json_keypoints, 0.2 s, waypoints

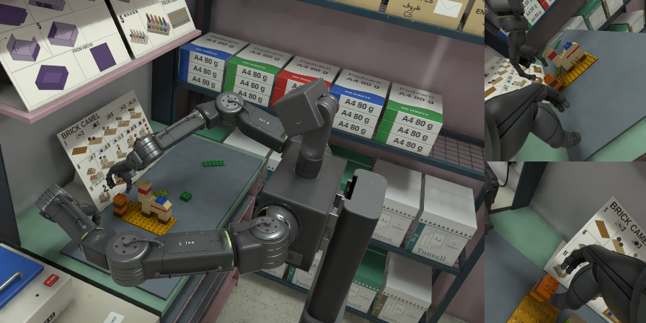R 621 16 134, 0 0 -100, 100 0 0, 44, tips 12 11 104, 20 67 105, 5 68 105, -8 34 52, -18 32 47. L 601 199 104, 0 0 -100, -1 100 0, 44, tips 12 -11 104, 20 -67 105, 5 -67 105, -8 -34 55, -18 -32 49. Base. Camera -49 920 1024, 24 -80 -56, -92 -38 14
{"right": {"points": [621.1, 15.5, 253.6, 588.8, 15.9, 133.7, 653.0, 15.9, 133.6], "thumb": [12.3, 10.7, 104.2], "index": [19.8, 67.5, 105.0], "middle": [5.3, 67.5, 105.3], "ring": [-8.0, 33.7, 52.0], "little": [-17.9, 32.4, 47.4]}, "left": {"points": [601.0, 199.1, 223.9, 601.1, 231.4, 104.0, 601.6, 167.4, 103.8], "thumb": [12.3, -10.7, 104.2], "index": [19.6, -67.3, 105.3], "middle": [5.4, -67.2, 104.8], "ring": [-8.0, -33.8, 55.3], "little": [-18.2, -32.4, 49.5]}, "base": [0.0, 0.0, 0.000]}

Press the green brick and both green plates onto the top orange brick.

{"right": {"points": [606.6, -1.3, 303.6, 573.9, -1.0, 183.7, 638.6, -0.9, 183.5], "thumb": [12.5, 9.7, 104.2], "index": [19.8, 67.7, 105.0], "middle": [5.3, 67.3, 105.5], "ring": [-8.0, 34.1, 53.4], "little": [-17.6, 32.8, 48.7]}, "left": {"points": [600.5, 199.0, 224.2, 600.5, 230.8, 104.1, 601.0, 166.8, 104.2], "thumb": [12.3, -10.3, 104.2], "index": [19.6, -67.1, 105.3], "middle": [5.4, -67.7, 104.7], "ring": [-8.0, -33.8, 55.4], "little": [-17.6, -32.2, 48.6]}, "base": [0.1, 0.6, 0.001]}
